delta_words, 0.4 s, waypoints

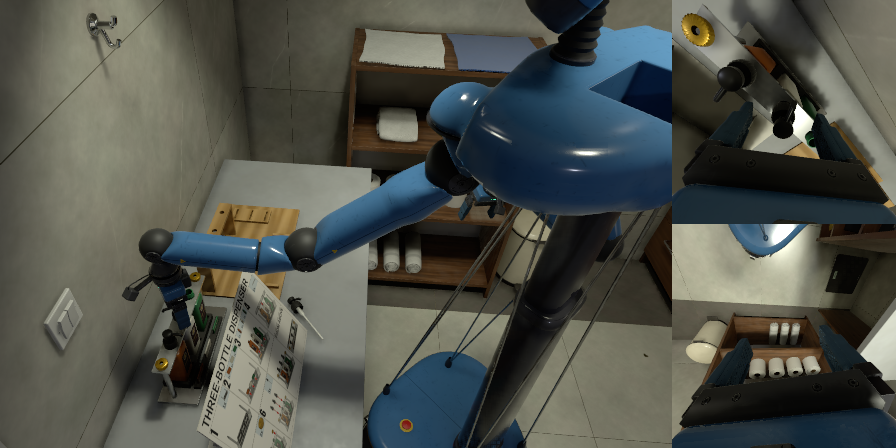R 473 1020 1179, -14 97 20, -97 -9 -22, 94. L -365 976 747, 0 100 0, -53 0 85, 83. Base. Camera 1979, 2 67 74, 100 -2 0

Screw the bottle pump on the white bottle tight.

R right 0 L up 3 ccw 50
